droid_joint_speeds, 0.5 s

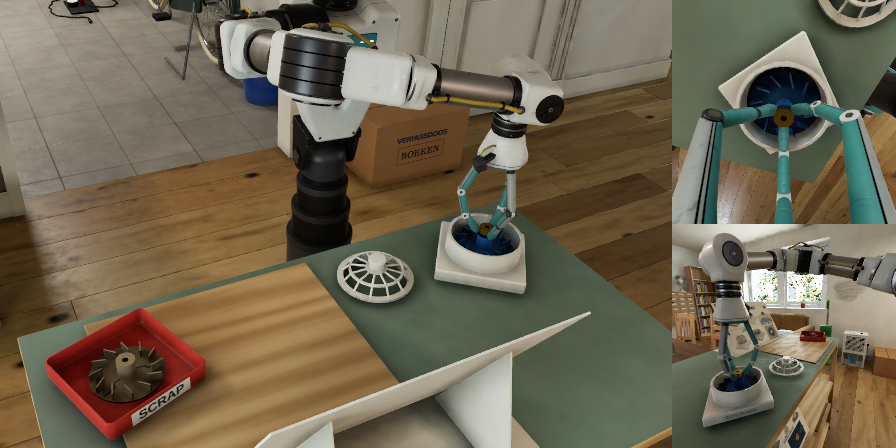R joints 115 6 -104 92 -73 78 87, 445 137 80, 0 0 -100, -100 9 0, 22, tips 0 -17 200, 15 8 199, -15 9 199. Torso joints 258. Camera 1292 -591 826, -73 36 -58, 40 91 6

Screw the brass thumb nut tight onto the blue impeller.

[0.15, -0.04, -0.17, 0.01, 0.16, -0.16, 1.94, 0.96, 0.000, 0.010, -0.004, -0.009, -0.006, -0.005, 0.015, -0.007, -0.007, 0.000]
